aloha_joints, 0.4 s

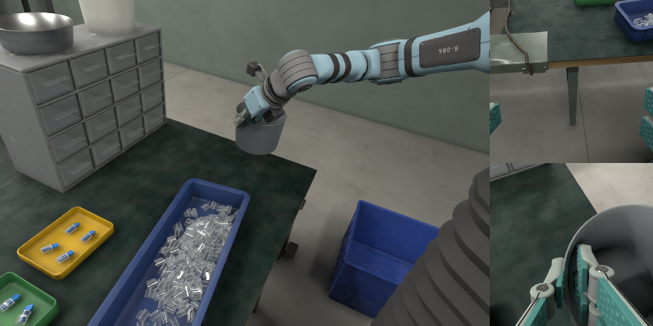R joints -4 61 104 23 -89 -97, 340 -580 908, 18 -60 -78, -95 -32 2, 9. L joints 28 28 84 67 -78 131, 531 236 944, 51 -60 -61, -77 -64 0, 120. Torso joints 364. Camera 599 45 1291, -33 -73 -60, -94 34 10
[0.484, 0.493, 1.469, 1.170, -1.364, 2.289, 1.00, -0.067, 1.072, 1.813, 0.398, -1.556, -1.699, 0.08, 0.364]

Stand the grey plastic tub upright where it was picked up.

[0.483, 0.493, 1.470, 1.171, -1.363, 2.289, 1.00, -0.050, 0.882, 1.666, 0.219, -1.465, -1.838, 0.00, 0.364]
